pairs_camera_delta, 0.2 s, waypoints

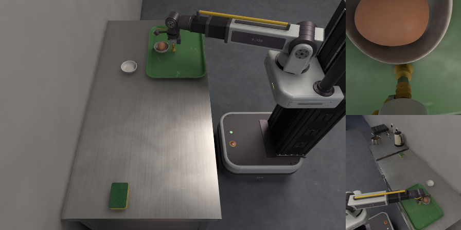R 3 -368 1431, 1 56 83, 0 -83 56, 0. Camera 990, -1 -56 -83

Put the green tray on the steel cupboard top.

position x=+0 y=+7 z=+10
